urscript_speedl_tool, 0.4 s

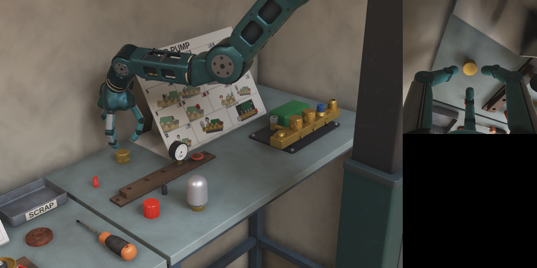R -239 635 1305, 1 100 0, 70 -1 -72, 52, tips 0 -34 153, 30 17 152, -30 17 152. Base. Camera 707, -1 44 90, 100 3 0

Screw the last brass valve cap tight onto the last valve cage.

speedl(in_tool([0.002, 0.001, 0.057, 0.02, 0.00, 0.00]), a=5)
rq_move(166)
set_thumb([0.000, 0.000, 0.000])
set_index([0.000, 0.000, 0.000])
set_middle([0.000, 0.000, 0.000])
set_base([0.000, 0.000, 0.000])
